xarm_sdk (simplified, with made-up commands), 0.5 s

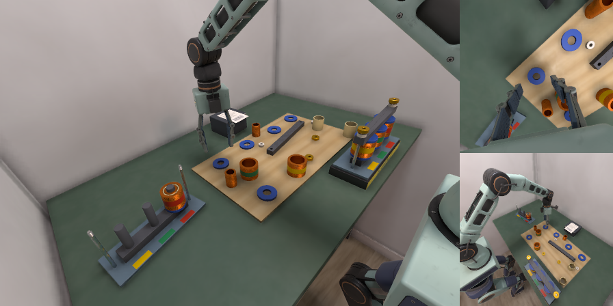R 623 27 898, 0 0 -100, -45 -89 0, 72. Base. Camera 130 384 1276, 64 -52 -57, -68 -73 -9
arm.set_servo_cartesian([622.7, 26.7, 898.0, -179.9, 0.0, -26.9])
arm.set_gripper_position(446)
base.move(0.0, 0.0, 0.0)

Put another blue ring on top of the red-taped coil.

arm.set_servo_cartesian([622.6, 26.6, 864.0, -180.0, 0.0, -26.9])
base.move(-0.1, 0.0, 0.0)
